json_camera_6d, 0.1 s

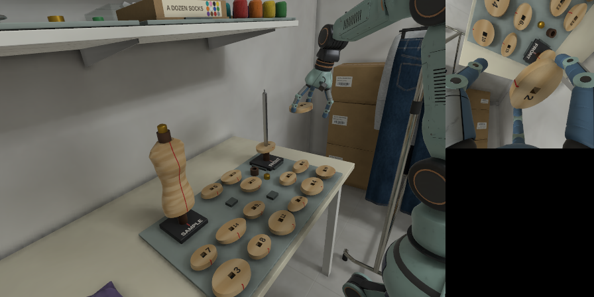R 335 -158 902, -11 81 58, -74 -45 50, 120, tips 0 -65 149, 63 32 147, -62 31 148. Base. Camera 569, -10 -90 -41
{"arm": {"position": [0.335, -0.158, 0.902], "rotation": [-0.662, 0.375, -0.649, -0.742, -0.451, 0.496], "gripper": 0.120, "thumb": [0.000, -0.065, 0.149], "index": [0.063, 0.032, 0.147], "middle": [-0.062, 0.031, 0.148]}, "base": [0.000, 0.000, 0.000]}

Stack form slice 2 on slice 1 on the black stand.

{"arm": {"position": [0.306, -0.202, 0.900], "rotation": [-0.662, 0.372, -0.651, -0.741, -0.457, 0.492], "gripper": 0.105, "thumb": [0.000, -0.065, 0.149], "index": [0.050, 0.029, 0.150], "middle": [-0.049, 0.028, 0.149]}, "base": [0.000, 0.000, 0.000]}
